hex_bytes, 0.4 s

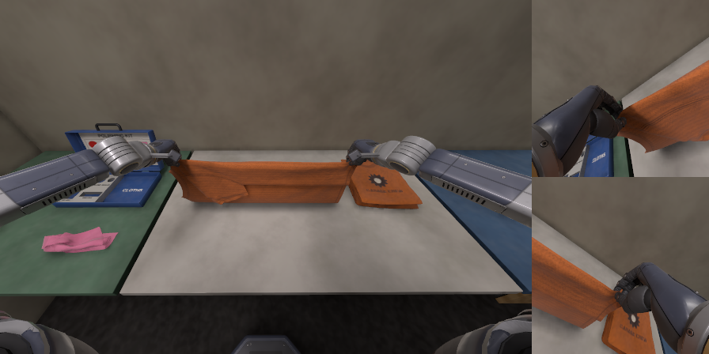R 305 387 500, 0 94 34, 0 -34 94, 0, tips 16 48 121, 22 59 126, 3 55 124, -13 50 122, -28 52 109. L -313 386 499, -1 94 34, 1 34 -94, 1, tips 14 -44 122, 17 -60 125, 3 -59 126, -13 -54 122, -27 -54 109. Base. Head 0 42. Camera 1450, 0 67 74, 100 0 0

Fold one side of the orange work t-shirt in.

8007126BD800800800FFF8008008008008008008008008008008008008008008007F88EC6B9800800800FFF800800800800800800800800800800800800800800800800800800800800
